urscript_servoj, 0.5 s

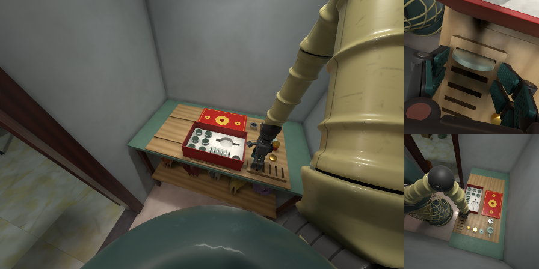R joints 139 20 -20 130 -1 -15 -85, 456 -419 71, -15 9 -98, 83 -52 -18, 73. Torso joints 643. Base. Head -14 47. Camera 128 -21 732, 67 -17 -73, -25 -97 0
servoj([2.4251, 0.3481, -0.3468, 2.2669, -0.0200, -0.2680, -1.4761])
rq_move(89)
set_torso([0.643])
set_base([0.000, 0.000, 0.0000])
set_head([-0.2491, 0.8129])

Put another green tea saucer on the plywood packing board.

servoj([2.5687, 0.2545, -0.3484, 2.2629, 0.0206, -0.4335, -1.4579])
set_base([0.000, 0.000, 0.0002])
set_head([-0.2464, 0.8128])
